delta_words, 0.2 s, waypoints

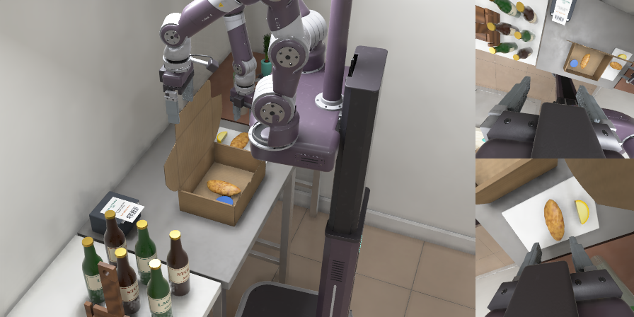R 20 1331 1844, 1 100 -1, -82 1 58, 57. L -152 945 1363, 0 100 1, 28 -1 96, 94. Base. Camera 1443, 0 63 77, 100 0 0

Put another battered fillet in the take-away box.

R left 14 down 8 near 1 ccw 4 L left 1 down 1 near 1 B500500500
